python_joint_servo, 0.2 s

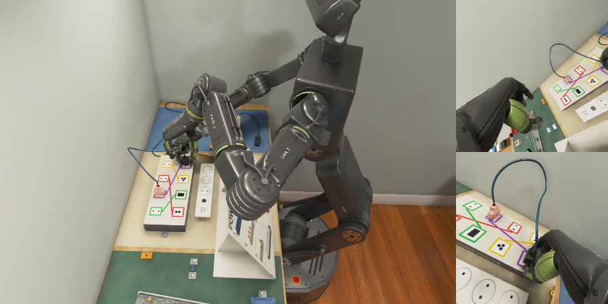R joints 52 -1 -75 83 24 -66 64, 459 182 867, -7 24 -97, 94 35 1, 18, tips 16 24 124, 15 70 126, 6 44 64, -10 43 56, -22 41 51. L joints 122 83 -97 134 75 -103 59, 348 379 1124, -16 18 -97, -94 -34 9, 29, tips 15 -16 124, 15 -77 125, 6 -44 74, -9 -40 66, -21 -39 59. Torso joints 461. Base. Camera -10 941 1768, 26 -67 -70, -93 -37 1
right.servo_j([0.900, -0.010, -1.312, 1.449, 0.425, -1.145, 1.111])
right.gripper.move(0.018)
right.move_thumb(0.016, 0.024, 0.124)
right.move_index(0.015, 0.070, 0.126)
right.move_middle(0.006, 0.044, 0.064)
right.move_ring(-0.010, 0.043, 0.056)
right.move_little(-0.022, 0.041, 0.051)
left.servo_j([2.127, 1.454, -1.702, 2.336, 1.306, -1.797, 1.037])
left.gripper.move(0.029)
left.move_thumb(0.015, -0.016, 0.124)
left.move_index(0.015, -0.077, 0.125)
left.move_middle(0.006, -0.044, 0.074)
left.move_ring(-0.009, -0.040, 0.066)
left.move_little(-0.021, -0.039, 0.059)
torso.move(0.461)
base.move(0.000, 0.000, 0.000)

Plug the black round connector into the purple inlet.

right.servo_j([0.900, -0.008, -1.311, 1.450, 0.425, -1.144, 1.111])
right.gripper.move(0.022)
right.move_thumb(0.015, 0.021, 0.124)
right.move_index(0.015, 0.072, 0.126)
right.move_middle(0.006, 0.043, 0.073)
right.move_ring(-0.010, 0.042, 0.060)
right.move_little(-0.021, 0.039, 0.057)
left.servo_j([2.126, 1.453, -1.702, 2.335, 1.305, -1.796, 1.038])
left.move_middle(0.006, -0.044, 0.075)
left.move_ring(-0.010, -0.041, 0.066)
